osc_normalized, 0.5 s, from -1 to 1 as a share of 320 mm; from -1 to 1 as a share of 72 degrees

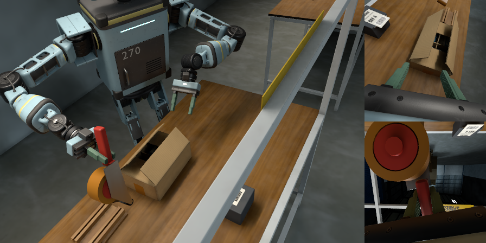R 615 -401 325, 92 36 -17, -39 89 -23, 22. L 443 -22 207, 37 -59 -72, -84 -54 1, 70. Base. Camera 1286 -501 967, -66 37 -65, 56 82 -10

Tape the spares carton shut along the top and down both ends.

[-0.007, -0.074, -0.115, 0.157, 0.184, 0.016, 1.00, 0.019, -0.198, -0.019, -0.022, -0.024, -0.085, -0.27, 0.000, 0.000, 0.000]
